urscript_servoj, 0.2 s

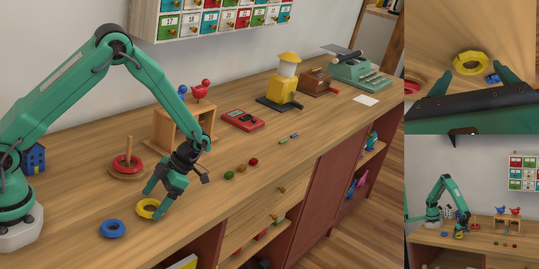R joints -17 38 103 68 0, 349 108 913, -45 -14 -88, 30 -96 0, 96. Camera 300 -848 1636, 14 88 -46, 98 -7 16
servoj([-0.2991, 0.6576, 1.7976, 1.1787, -0.0016])
rq_move(33)

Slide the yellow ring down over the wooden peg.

servoj([-0.2992, 0.6843, 1.7990, 1.1490, -0.0015])
rq_move(32)
